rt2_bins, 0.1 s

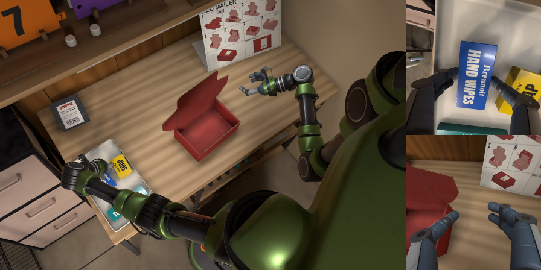R 483 -352 996, 77 7 -64, 9 -100 0, 52, tips 0 -35 146, 12 34 147, -12 35 147. L 622 326 841, 11 1 -99, 2 -100 -1, 58, tips 0 37 145, 12 -33 147, -12 -43 146. Base. Camera 132 369 2094, 25 -34 -90, -69 -72 8

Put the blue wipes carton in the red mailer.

0 128 128 128 128 128 128 149 128 128 128 128 128 128 128 128 128 128 128 135 128 128 128 172 128 128 128 128 129 128 128 128 128 128 128 128
